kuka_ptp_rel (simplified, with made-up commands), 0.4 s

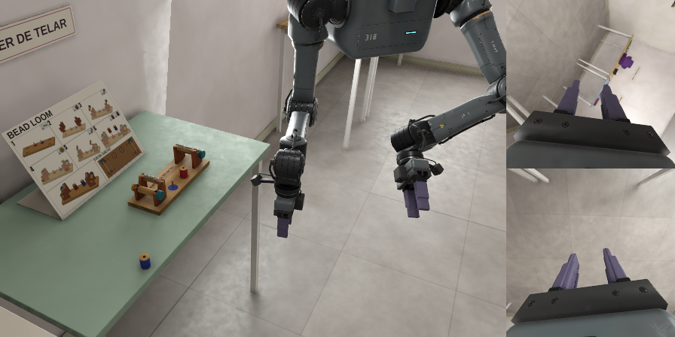R joints -10 -6 30 112 1 -101 -87, 319 -410 100, -1 0 -100, -83 56 1, 46. L joints 50 11 -108 96 45 -64 -29, 480 -116 210, 83 -30 -47, 49 0 87, 41. Torso joints 701. Base. Camera 1187 -824 952, -77 28 -57, 33 94 1

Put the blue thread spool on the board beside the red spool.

R: PTP_REL {A1 5.25, A2 3.71, A3 11.03, A4 -5.72, A5 6.10, A6 -0.77, A7 5.24}
